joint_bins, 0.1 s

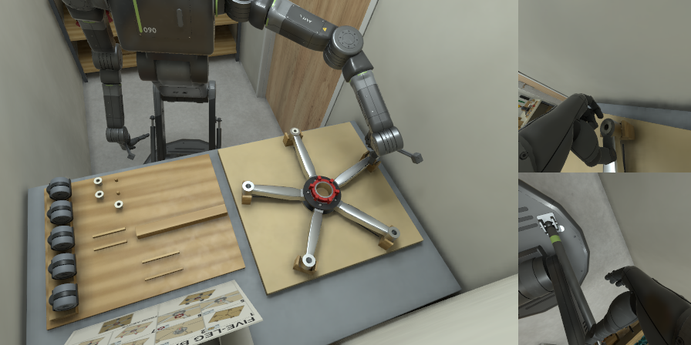R joints -21 5 -3 57 6 -66 60, -42 -210 488, -65 53 -54, 3 -69 -72, 96, tips 15 -12 123, 21 106 124, 4 106 125, -12 107 122, -28 104 102. L joints 70 68 -90 51 69 -99 132, 316 692 906, -6 -2 -100, 85 -52 -4, 20, tips 17 -22 106, 17 -71 108, 7 -43 74, -10 -40 66, -21 -40 59. Torso joints 363. Base. Camera 951 166 1776, -53 12 -84, 6 99 11

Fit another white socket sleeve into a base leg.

128 128 128 128 128 128 128 255 128 128 128 128 128 128 128 128 128 128 128 128 128 128 128 132 132 129 137 125 122 129 61 128 128 128 128 128 128 128 128 128 128 128 128 128 128 128 128 128 128 128
